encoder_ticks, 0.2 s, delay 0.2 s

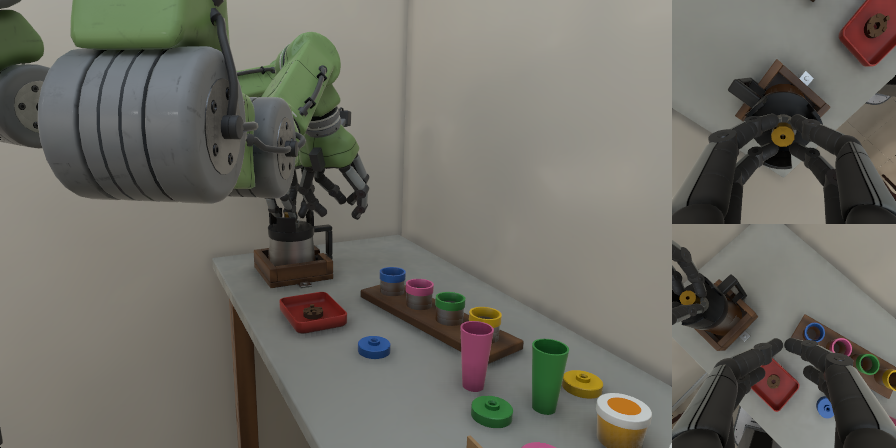R joints -29 -20 86 46 139 106 -111, 543 23 1037, 42 8 -90, 27 -96 4, 1, tips 18 -8 147, 18 9 146, -18 31 147, -18 -31 147. L joints 1 13 69 15 41 -121 50, 599 202 984, 0 0 -100, -99 -17 0, 12, tips 18 14 147, 18 -14 147, -18 -14 146, -18 14 147. Torso joints 795. Base. Camera -177 -555 1258, 74 61 -27, 63 -77 0
1715,1818,3025,2570,3628,3250,781,1,18,-8,147,18,9,146,-18,31,147,-18,-31,147,2054,2199,2838,2218,2519,675,2620,12,18,14,147,18,-14,147,-18,-14,146,-18,14,147,795,0,0,2048

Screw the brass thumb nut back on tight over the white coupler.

1715,1818,3026,2570,3628,3250,781,0,18,-9,146,18,8,146,-18,31,147,-18,-31,147,2053,2210,2904,2098,2478,744,3192,12,18,15,146,18,-14,147,-18,-15,146,-18,14,146,795,0,0,2048
